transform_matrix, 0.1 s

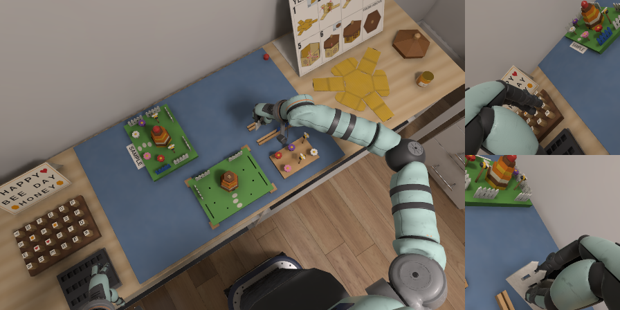R 626 -226 158, 2 0 -100, 92 39 2, 0, tips 13 34 104, 20 45 105, 4 45 105. L 419 353 251, 0 0 -100, -100 0 0, 81, tips 13 10 103, 18 -89 104, 3 -89 105. Base. Camera 304 80 1098, 27 -17 -95, -52 -85 0
right matrix: -0.387 0.922 0.025 0.626 0.922 0.387 0.003 -0.226 -0.007 0.024 -1.000 0.158; gripper: 0.000; thumb: 0.013 0.034 0.104; index: 0.020 0.045 0.105; middle: 0.004 0.045 0.105
left matrix: 0.002 -1.000 -0.002 0.419 -1.000 -0.002 -0.001 0.353 0.001 0.002 -1.000 0.251; gripper: 0.081; thumb: 0.013 0.010 0.103; index: 0.018 -0.089 0.104; middle: 0.003 -0.089 0.105
base: 0.000 0.000 0.000

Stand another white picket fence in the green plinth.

right matrix: -0.534 0.845 0.019 0.608 0.845 0.534 0.019 -0.186 0.006 0.026 -1.000 0.157; thumb: 0.014 0.047 0.099; index: 0.019 0.040 0.103; middle: 0.004 0.038 0.102
left matrix: 0.002 -1.000 -0.001 0.419 -1.000 -0.002 -0.002 0.352 0.002 0.001 -1.000 0.251
